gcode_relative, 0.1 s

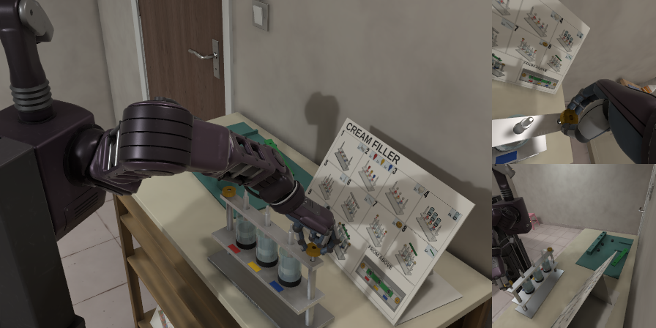R 181 -505 218, 0 0 -100, 38 -92 0, 21, tips 12 22 104, 19 56 105, 4 56 105, -8 36 47, -19 35 43. Base. Camera -552 -745 862, 76 39 -52, 46 -89 -1

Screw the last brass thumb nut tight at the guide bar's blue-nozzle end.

G91 G1 X0.4 Y0.0 Z-4.1 A0.0 B0.0 C0.0 S6.7
